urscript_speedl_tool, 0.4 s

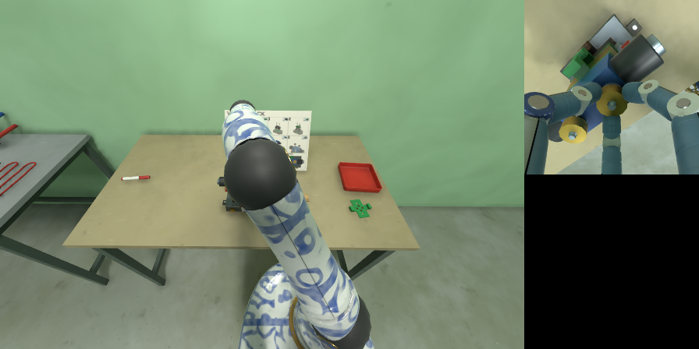R -55 530 480, 0 100 0, 28 0 -96, 24, tips 0 -19 147, 17 10 147, -18 11 146. Base. Head 0 48. Camera 732, 0 74 67, 100 0 0

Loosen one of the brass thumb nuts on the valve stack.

speedl(in_tool([-0.001, 0.000, 0.002, 0.00, 0.00, -0.72]), a=5)
rq_move(241)
set_thumb([0.000, 0.003, -0.001])
set_index([-0.005, -0.004, -0.003])
set_middle([0.004, -0.003, 0.000])
set_base([0.000, 0.000, 0.000])
set_head([0.00, 0.00])
